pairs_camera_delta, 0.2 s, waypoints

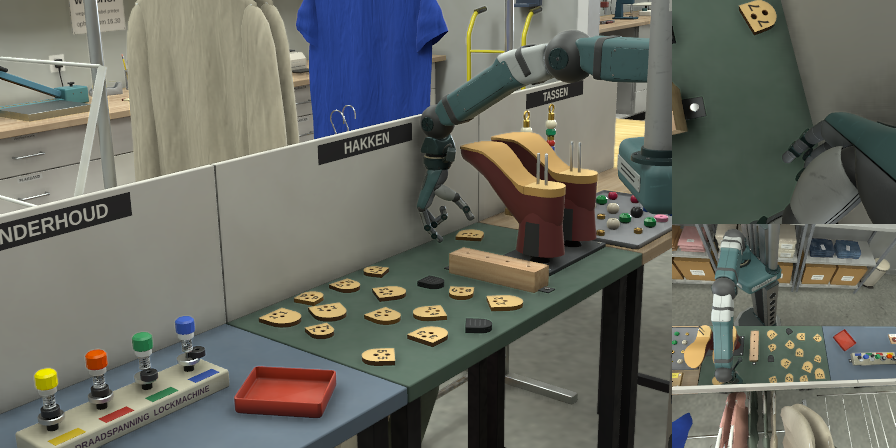R 262 5 2054, 62 77 14, -77 57 28, 47, tips 15 4 124, 15 89 125, 6 43 74. Base. Camera 1440, -4 -96 -28

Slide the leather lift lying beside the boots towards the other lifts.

position x=+4 y=-1 z=+4 rotation rx=+0.0 ry=+1.3 rz=+0.3 grip=+1 thumb thumb_x=+0 thumb_y=+0 thumb_z=+0 index index_x=+0 index_y=+0 index_z=+0 middle middle_x=+0 middle_y=+0 middle_z=+1 | base forward=+0 left=+0 turn_left=+0.0
